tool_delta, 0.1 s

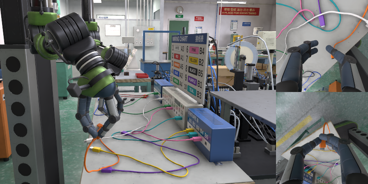R -94 211 519, -1 100 1, -93 -1 37, 1, tips 0 -10 143, 12 1 141, -12 16 147. L -103 306 954, 20 98 9, -85 22 -49, 20, tips 0 19 145, 12 -18 146, -12 -18 146. Base. Camera 383, 0 22 98, 100 0 0

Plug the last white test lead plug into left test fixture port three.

R500500500500500500499t500515492i500496498m500480491 L528557490491490449501t500500500i500500500m500500500 B500500500
